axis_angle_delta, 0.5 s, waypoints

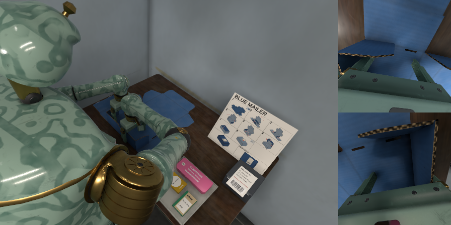R 450 50 733, 2 -1 -100, -96 27 -2, 104. L 512 164 742, -2 -5 -100, 96 -27 0, 100. Base. Camera -45 -363 1532, 64 31 -71, 50 -86 8

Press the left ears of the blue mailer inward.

right position: 0.1 -0.2 -1.1; rotation: -0.12 0.99 0.08 0.9; gripper: 10.4
left position: 9.7 -2.0 2.2; rotation: 0.93 -0.20 0.31 0.6
base: 0.0 0.0 0.0
